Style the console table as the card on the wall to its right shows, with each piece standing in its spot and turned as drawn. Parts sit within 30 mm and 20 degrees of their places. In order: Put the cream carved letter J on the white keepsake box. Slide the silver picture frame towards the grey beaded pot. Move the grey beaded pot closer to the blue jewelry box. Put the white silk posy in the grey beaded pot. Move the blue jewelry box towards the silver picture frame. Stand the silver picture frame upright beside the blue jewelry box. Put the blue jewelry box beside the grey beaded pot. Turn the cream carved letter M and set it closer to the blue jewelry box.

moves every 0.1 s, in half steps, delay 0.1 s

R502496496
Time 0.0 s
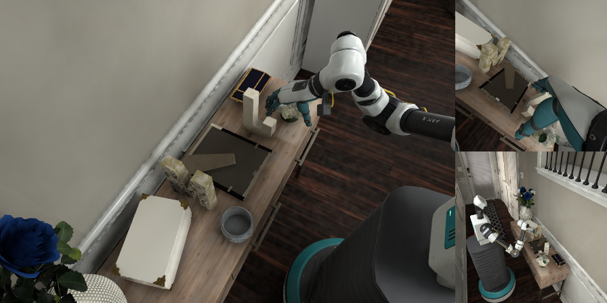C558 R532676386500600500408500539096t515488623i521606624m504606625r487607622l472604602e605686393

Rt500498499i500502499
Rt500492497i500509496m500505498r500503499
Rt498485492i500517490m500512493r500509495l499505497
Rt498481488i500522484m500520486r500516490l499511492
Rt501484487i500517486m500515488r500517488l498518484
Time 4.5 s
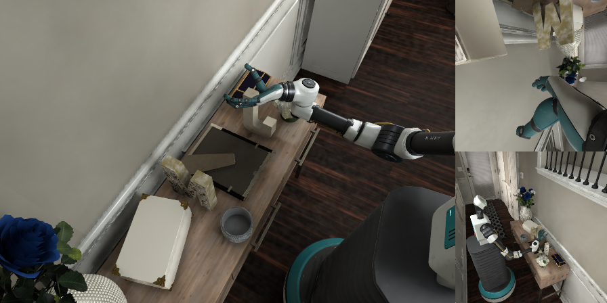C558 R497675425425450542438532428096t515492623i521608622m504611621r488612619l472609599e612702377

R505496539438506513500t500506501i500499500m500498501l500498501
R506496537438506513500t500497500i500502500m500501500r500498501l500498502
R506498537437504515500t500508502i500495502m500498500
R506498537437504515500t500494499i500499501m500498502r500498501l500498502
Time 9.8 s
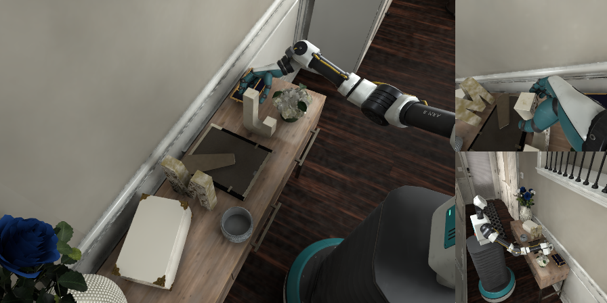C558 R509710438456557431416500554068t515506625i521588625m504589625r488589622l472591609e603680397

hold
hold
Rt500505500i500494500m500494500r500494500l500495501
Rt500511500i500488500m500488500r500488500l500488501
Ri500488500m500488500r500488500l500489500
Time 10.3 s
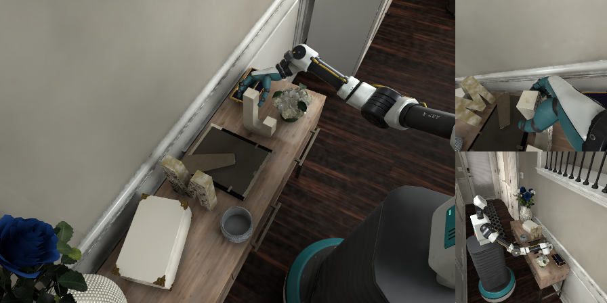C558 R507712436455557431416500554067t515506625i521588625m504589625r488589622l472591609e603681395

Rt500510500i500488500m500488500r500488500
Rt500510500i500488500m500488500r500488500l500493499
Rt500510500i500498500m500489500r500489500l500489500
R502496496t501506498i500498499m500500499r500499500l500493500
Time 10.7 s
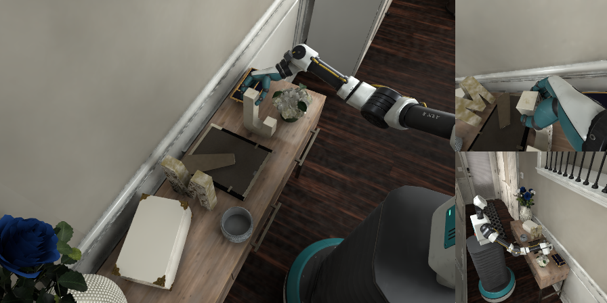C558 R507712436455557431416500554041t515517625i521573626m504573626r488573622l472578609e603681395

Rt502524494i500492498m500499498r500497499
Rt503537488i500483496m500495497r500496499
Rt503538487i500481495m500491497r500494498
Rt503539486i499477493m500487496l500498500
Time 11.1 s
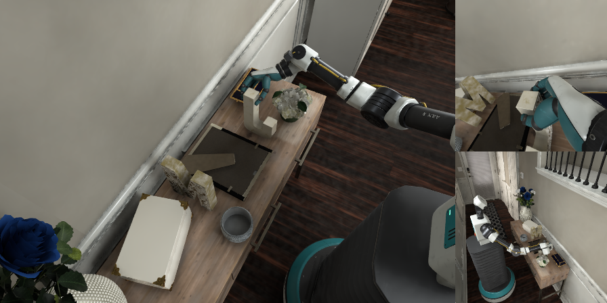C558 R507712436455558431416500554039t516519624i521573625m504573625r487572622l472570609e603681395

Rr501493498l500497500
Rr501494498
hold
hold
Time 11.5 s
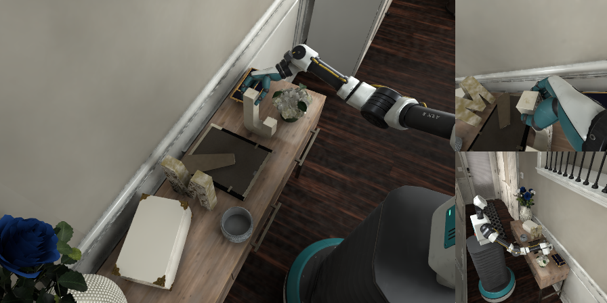C558 R507712436455557431416500554038t516520624i520572625m503572625r488572621l472568609e603682395

hold
hold
R502494496
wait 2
R502474496
R500452496500502500500
R486426496500508500500
R473410497500516500500
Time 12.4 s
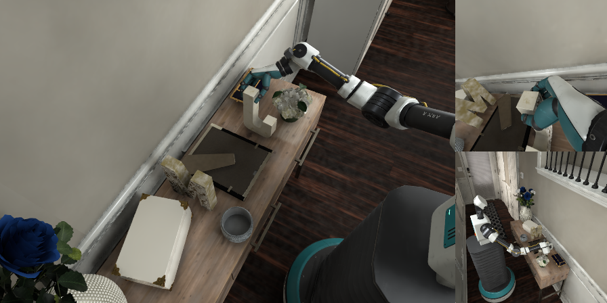C558 R507707436455557432416500555038t515520624i520572625m503572625r488572621l472568609e604682396

R451398497500526500500t502539486r500495499
R437396495500536500500
R430394492500542500500
R432394491500546500500
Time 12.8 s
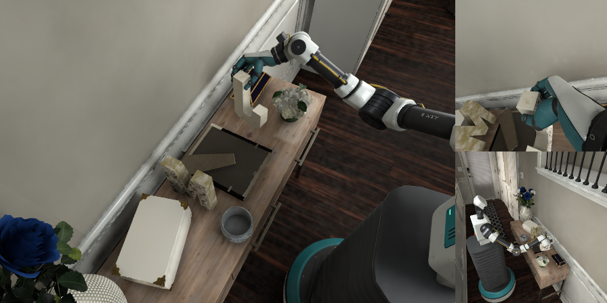C558 R497688436443557441428500570038t514520624i520572625m503573625r487573622l472568609e600682394

R436390486500550500500
R444394483500550500500
R454406481500546500500
R465422481500540500500
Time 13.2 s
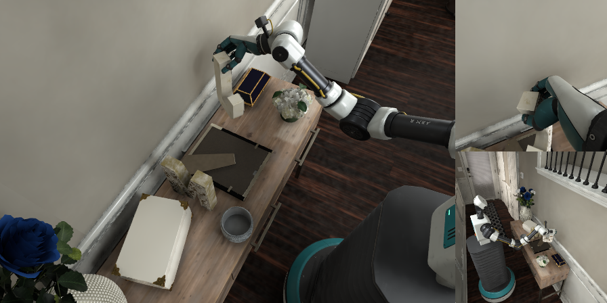C558 R482666435426557465457500590038t513520624i520572625m503573625r487573622l472568609e582679383

R476442484500530500500
R488460486501520498500
R497480492501510498500
hold
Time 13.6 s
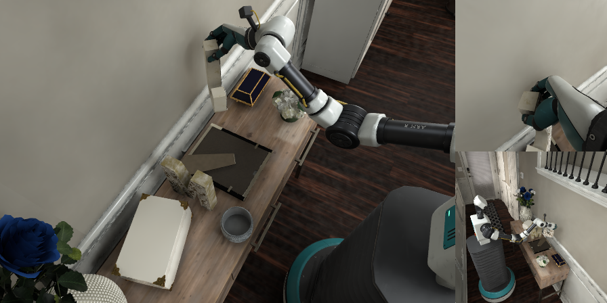C558 R476654433420557483479500598038t513520624i520572625m503573625r487573622l472568609e571674374

Rt505539486i500478494
hold
hold
hold
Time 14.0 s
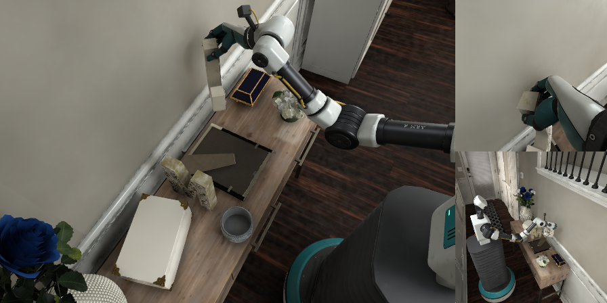C558 R476653433420558484481500598038t514520624i520572625m503573625r487573622l472568609e570674374

hold
R500496494
hold
R502494496
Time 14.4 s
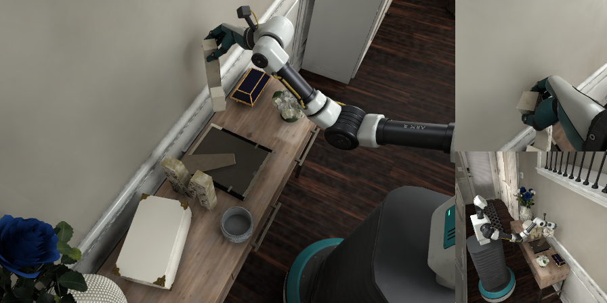C558 R476653433420558484480500598038t514520624i520572625m503573625r487573622l472568609e570674374

hold
hold
B500502504
B501507515
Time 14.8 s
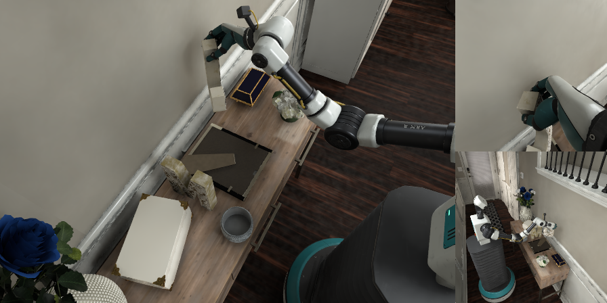C558 R476653433420558484480500598038t514520624i520572625m503573625r487573622l472568609e570674373

B502515530
B502522544
Rt506539486 B503528556
B503532564
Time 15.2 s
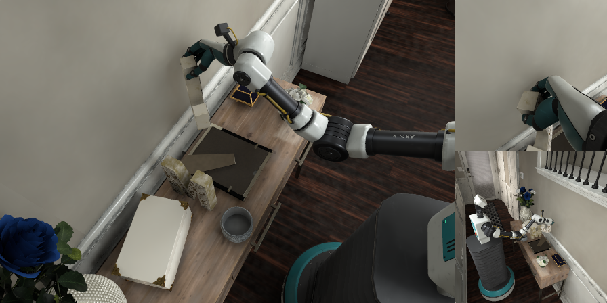C558 R458654411422558475470500595038t514520624i520572625m503573625r487573622l472568609e560674363

B503535569
B503534568
B503531564
B502527556
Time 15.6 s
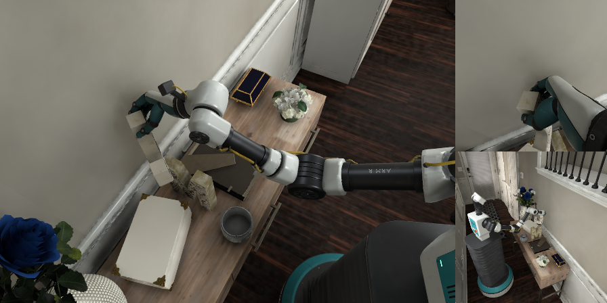C558 R430653361429558460451500587038t515520624i520572625m503572625r487573622l472567609e540674338

B502523546
B502515531
B501508515
hold
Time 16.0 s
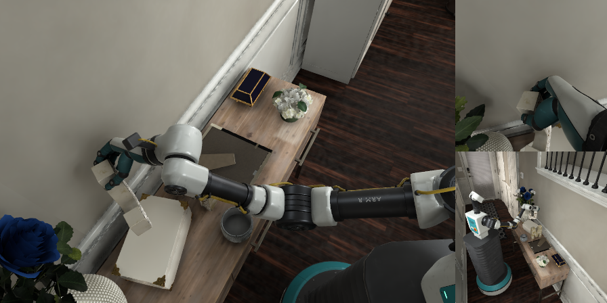C558 R419653330434558452441500581038t515520624i520572625m503572625r487572622l472567609e530674318

hold
hold
hold
hold
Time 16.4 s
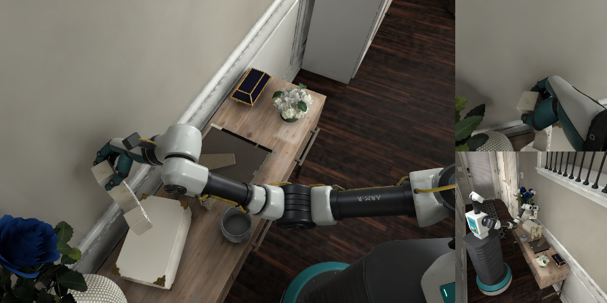C558 R419653332434557452441500581038t515520624i520572625m503572625r487572622l472567609e529674317

hold
hold
hold
R502500496500506500500
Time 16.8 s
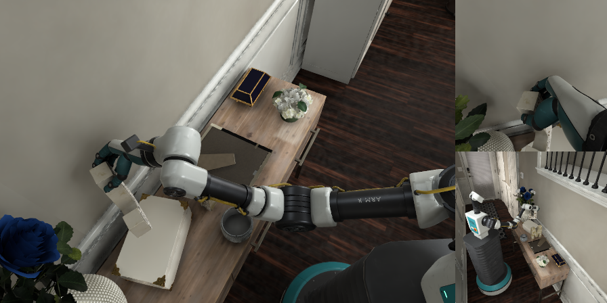C558 R419653331434558452441500581038t515520624i520572625m503572625r487572622l472567609e529674317

R501506492500514500500
R498512484501522498500
R497516481501530498500
R498520480498534499500
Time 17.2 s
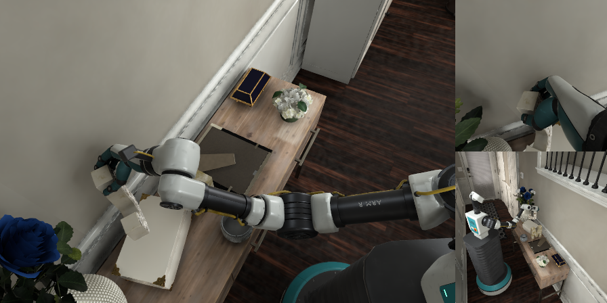C558 R418656330429558460451500587038t515520624i520572625m503572625r487572622l472567609e529675312

R499524478498536499500
R499524478500538500500
R499524478500538500500
R501526477501536498500t503539486m501488497r501494499
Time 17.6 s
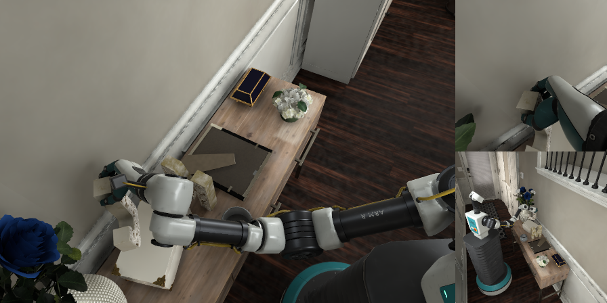C558 R417663326421558481477500597038t515520624i520572625m503572625r487572622l472567609e530676302

R501526477501536498500
R502530475498538499500
R505532474498536499500
R505538478500528500500
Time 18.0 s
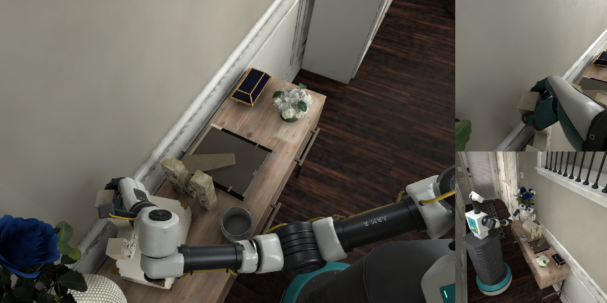C558 R416669323419559500501500600038t514520624i520572625m504573626r488573622l472567609e529672294

R504544484500518500500
R503538493499510502500
R503528497t503530491i500483496m501490497r500495499
R504514500t501511498i500494499m500497499r500498500
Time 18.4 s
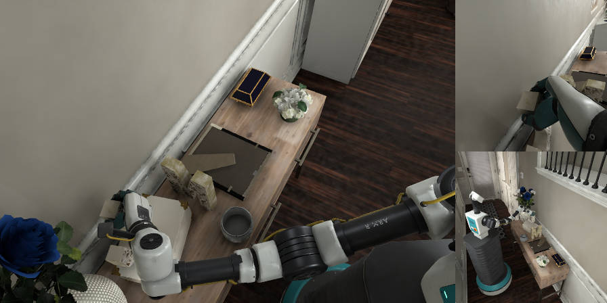C558 R416680320420559513517500599038t514520624i520572625m504573626r488573622l472567609e528670291

Rt500499500i500501500m500501500r500501500l500501500
R503496497t500497500i500503500m500503500r500503500l500504500
Rt500496500i500505500m500505500r500505500l500506500
Rt501485499i500517499m500517499r500516499l499520500
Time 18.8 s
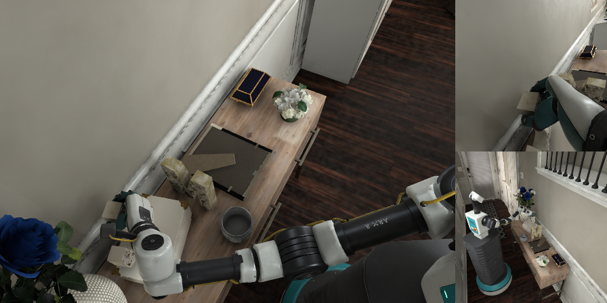C558 R416681320420558513517501599043t514517624i521575625m504575626r487575622l472570609e528671291

Rt501487499i500519499r500513499l500520500
Rt501492500i500510500m500509500
Ri500501500m500501500r500502500
Ri500496500
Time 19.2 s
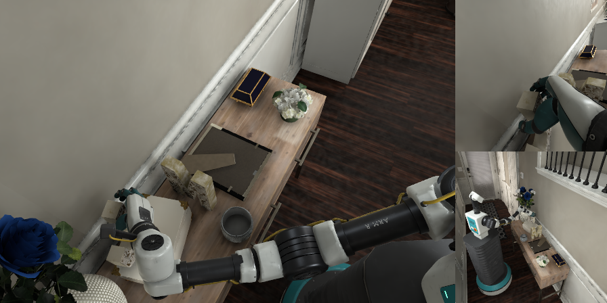C558 R416681320420559513516501599072t515504624i521591625m504590625r487589621l472590609e528671291

Ri500498500m500499500
Rt500501500
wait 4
R503496499
hold
hold
hold
R517484496
R533472494
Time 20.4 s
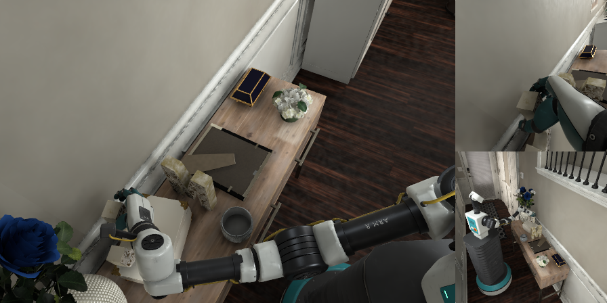C558 R416681320420559513516501599068t515505624i521589625m504589625r487589622l472589609e528671291

R554460490
R565456495501500498500r500501500
R562478524499500491500
R552506561500498485500t500499500i500501500m500501500l500503499
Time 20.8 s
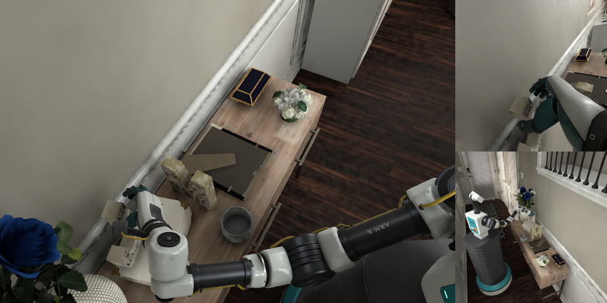C558 R426674319420559513516501599068t515505624i521589625m504589625r487589622l473589609e534678288

R542532591500498480500
R539542608500498480500r500501500
R543542609501498483500
R551536606500498485500t500499500i500501500m500501500r500501500
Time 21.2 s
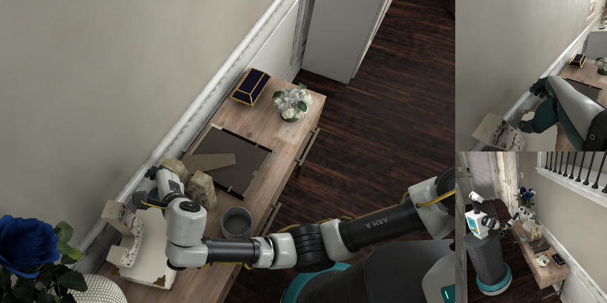C558 R436680337428569511514500599070t515505624i521589625m504589625r487590622l472592608e537686299

R557532606502498486500
R562530606503496488500t500498500m500501500r500501500l500501500
R565530603505496489500m500501500
R569530600507494488500i500501500m500501500r500501500l500501499
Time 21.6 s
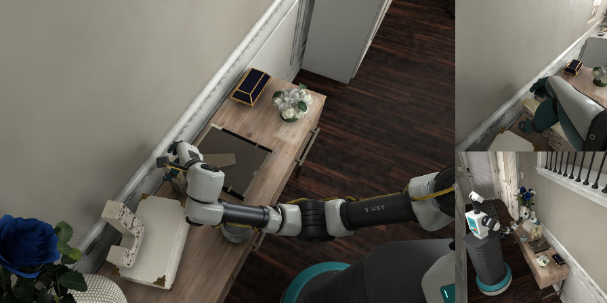C558 R446688358435575510512498599071t515504624i521590625m504590625r487590622l472592608e545693318

R572538597510492487500m500501500r500501500
R569550588510490482500t500499500i500502500m500502500r500502500l500503499
R560568573507490477500m500501500
R554586564505488474500r500501500
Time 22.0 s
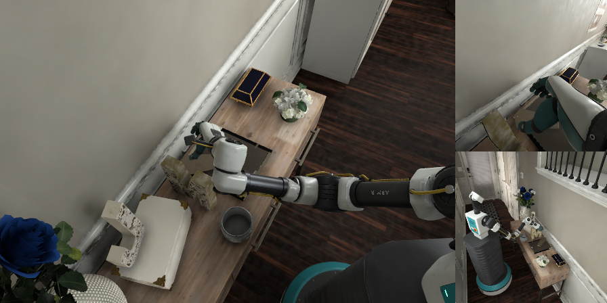C558 R463699382443582510505491599074t515503624i521591625m504591625r487592622l473590609e560698338

R546600550502490470500
R538604538498492469500
R533600525496492472500
R528588516495494476500
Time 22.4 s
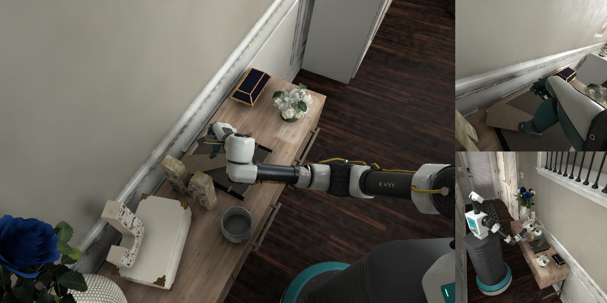C558 R474720394461592507495490599075t515502624i521592625m504592625r487593622l473594607e570699347

R521564507497496481500
R514542502498498488500
R509518499
hold
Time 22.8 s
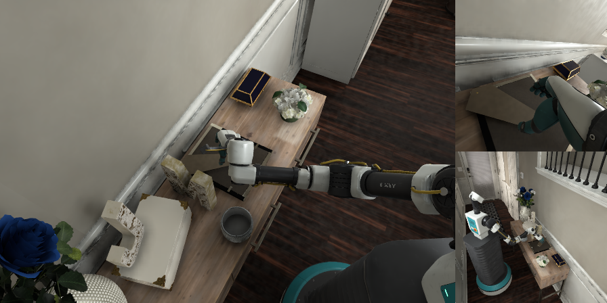C558 R479736396475597503490494599075t515502624i521592625m504592625r487593622l473594607e571700346

R501496498500500500500
hold
R501498498
R499510497
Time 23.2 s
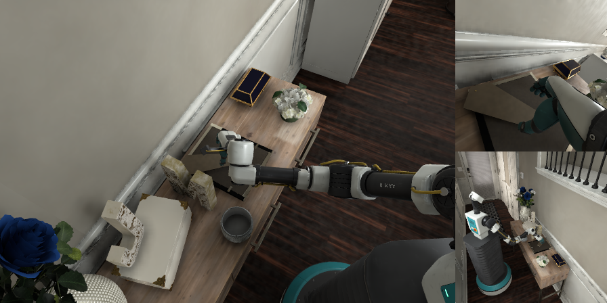C558 R479737396475597503490494599075t515502624i521592625m504592625r487593622l473594607e571700346

R497526497
R493538495498500499500
R492544494
R495538496
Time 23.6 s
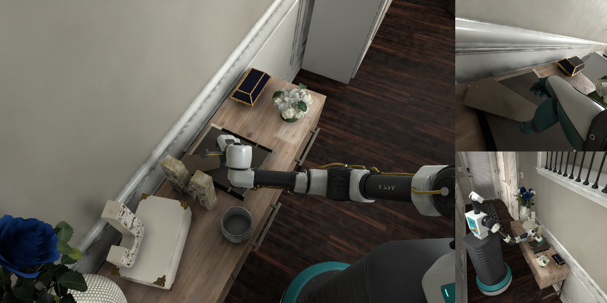C558 R478744396476597502490495599075t515502624i521592625m504592625r487593622l473594607e570700344

R499526497
R501510498
Rt501500500
hold
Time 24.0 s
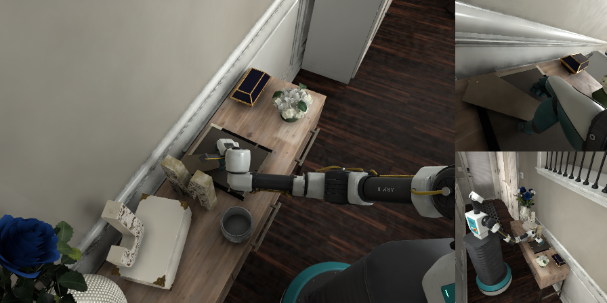C558 R477749396475597502490495599075t514502624i521592625m504592625r487593622l473594607e568701341

R503502499t501506500i500493500m500494500r500494500l500495502
Rt501513500i500487500m500488500r500488500l500489502
Ri500487500m500488500r500488500l500488501
Rt500513500i500489500m500488500r500488500l500489500
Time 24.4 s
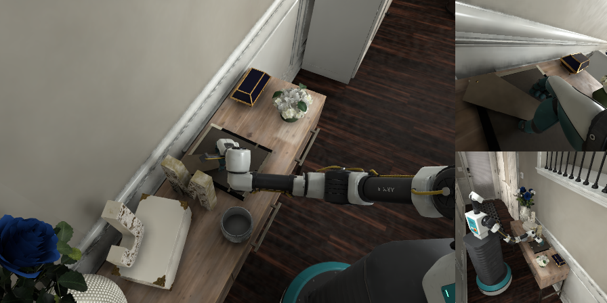C558 R477749396475597502490495599062t515507624i521583625m504584625r487585622l473586610e568701342

Rt500510500i500495500m500495500r500495500l500497500
Rt500501500i501500500m500500499r500494500l500496500
Rt500507500i500499500m500499499r500499500l500497500
hold
Rt500508500i500497500m500497500r500499500l500497500
Rl500498500
R503504499
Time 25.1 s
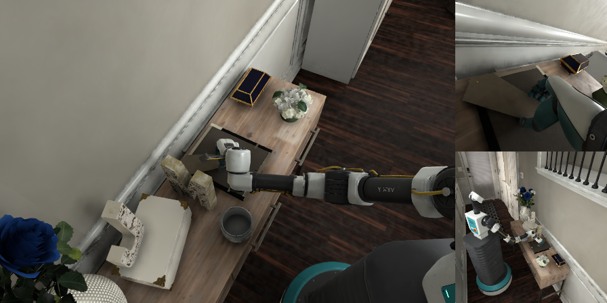C558 R477749396475597502490495599051t515512625i521575625m504579625r487578622l472575609e568701341

hold
R503506499
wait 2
R509506493500502500500
R523506486500504500500
R538506477501506498500
R551508467499506497500t498505499i500497499m500494499l500498500
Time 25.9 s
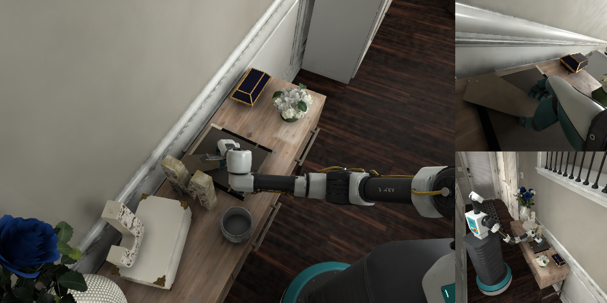C558 R478749395475597503490495599049t516513625i521575625m504580625r487579622l472575609e570702342

R557510463498508499500t499505499i500496500m499493500r500499500l500497500
R557510463496512498500t500505499m500492499r499499500
R556510465496514498500t501505500i500497500r499499500
R553510466496514498500t501506499m500493499
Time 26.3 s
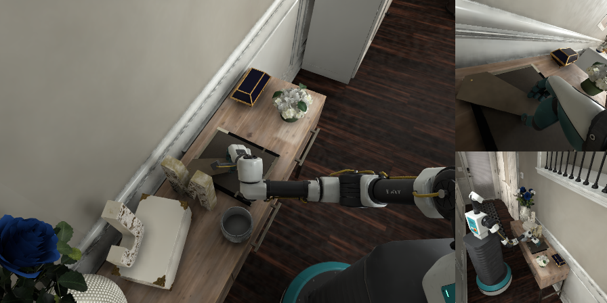C558 R487748390475597506495493600041t515519624i521571625m505580625r488578621l472573609e580706341

R556510465496516498500t501506499i500498499
R555510467496516498500t500507499i500498499m499492499
R555508467496516498500t500505500m499493499
R555508467496518498500t500503499i500501500
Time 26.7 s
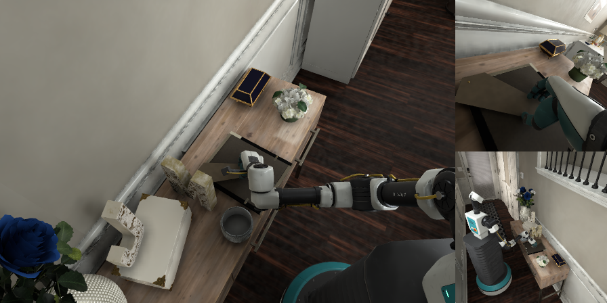C558 R499748382475597508506493600037t516522623i521568624m505580625r488578621l472572609e589708339

R553508468496518498500t500501500m499494499r500499500
R547508472498518499500t500499500i500503501
R535508480498514499500
R518508488t500499500
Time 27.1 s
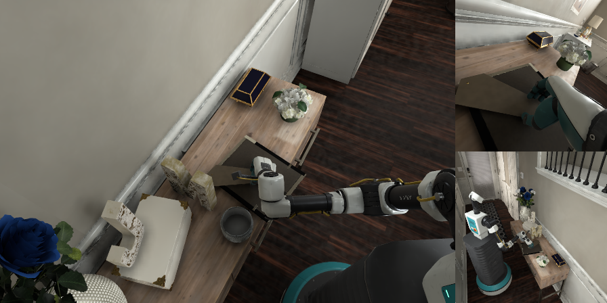C558 R509748377476597511518494598038t515521624i521569624m505579625r488578621l472572609e596710336

Ri500501500m499496500
hold
hold
R508508490496504498500t500501500
R517508485496510498500t500502500i500499500m499495499
